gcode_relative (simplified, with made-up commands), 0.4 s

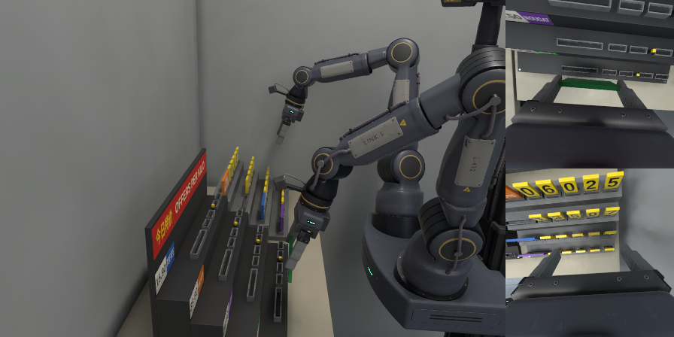R 433 -400 254, 34 0 -94, 0 -100 0, 110. L 393 197 146, 34 -1 -94, 0 -100 0, 99. Base. Camera 421 1008 620, 7 -94 -33, -100 -8 2

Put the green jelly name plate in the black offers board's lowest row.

T2 G91 G1 X18.8 Y22.1 Z-43.4 A0.0 B0.0 C0.0 S91.1
